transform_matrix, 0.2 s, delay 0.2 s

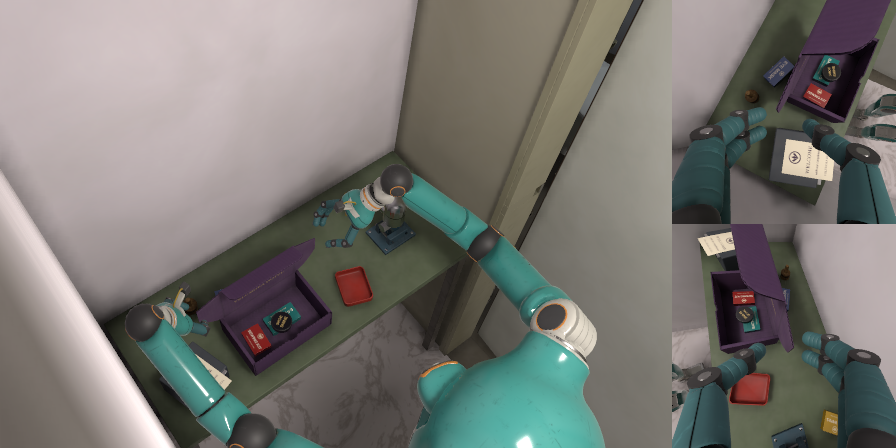R 589 -138 249, 40 52 -76, 90 -38 22, 40, tips 0 -29 145, 12 28 146, -12 28 147. L 662 220 224, 15 -47 -87, -97 -22 -5, 40, tips 0 29 146, 12 -27 147, -12 -27 147. Base. Camera 13 509 1660, 34 -41 -85, -73 -68 3
right matrix: 0.175 0.900 0.399 0.589 0.766 -0.379 0.519 -0.138 0.618 0.215 -0.756 0.249; gripper: 0.040; thumb: 0.000 -0.029 0.145; index: 0.012 0.028 0.146; middle: -0.012 0.028 0.147
left matrix: 0.172 -0.973 0.152 0.662 -0.856 -0.224 -0.467 0.220 0.488 -0.050 -0.871 0.224; gripper: 0.040; thumb: 0.000 0.029 0.146; index: 0.012 -0.027 0.147; middle: -0.012 -0.027 0.147
base: 0.000 0.000 0.000

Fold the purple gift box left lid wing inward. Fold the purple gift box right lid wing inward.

right matrix: 0.377 0.872 0.312 0.599 0.769 -0.482 0.420 -0.144 0.517 0.082 -0.852 0.241; thumb: 0.000 -0.028 0.145; index: 0.012 0.029 0.146; middle: -0.012 0.028 0.146
left matrix: 0.172 -0.973 0.152 0.662 -0.855 -0.224 -0.467 0.220 0.489 -0.050 -0.871 0.224; index: 0.012 -0.028 0.147; middle: -0.012 -0.028 0.147
